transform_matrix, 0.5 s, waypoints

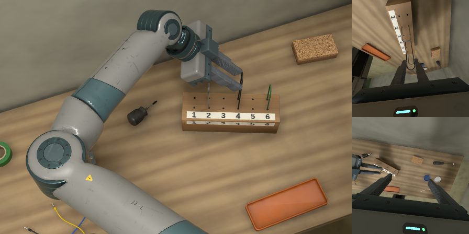R 633 -131 435, 0 0 -100, 0 -100 0, 128. L 582 90 202, -23 -58 -78, 93 -37 0, 29. Camera 12 387 1381, 40 -11 -91, -32 -95 -3
right matrix: 1.000 -0.001 -0.002 0.633 -0.001 -1.000 0.002 -0.131 -0.002 -0.002 -1.000 0.435; gripper: 0.128
left matrix: 0.289 0.930 -0.225 0.582 0.726 -0.367 -0.582 0.090 -0.624 0.005 -0.781 0.202; gripper: 0.029

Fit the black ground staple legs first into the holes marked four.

right matrix: 1.000 -0.001 0.000 0.633 -0.001 -1.000 0.001 -0.131 0.000 -0.001 -1.000 0.435
left matrix: 0.289 0.931 -0.225 0.582 0.726 -0.366 -0.582 0.090 -0.624 0.005 -0.781 0.189; gripper: 0.024
